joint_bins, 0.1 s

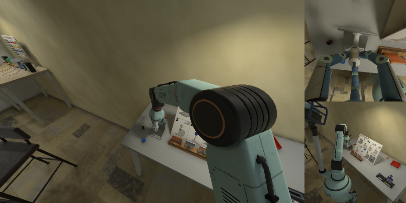R joints -28 30 86 -4 57 159, 475 259 112, -1 0 -100, -62 -78 0, 28, tips 0 -24 147, 19 9 146, -19 10 146. Torso joints 267. Base. Camera 57 223 666, 76 11 -65, 15 -99 0

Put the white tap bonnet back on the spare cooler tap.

128 127 129 127 127 92 52 128 128 128 128 128 128 128 128 128 128 128 128 128
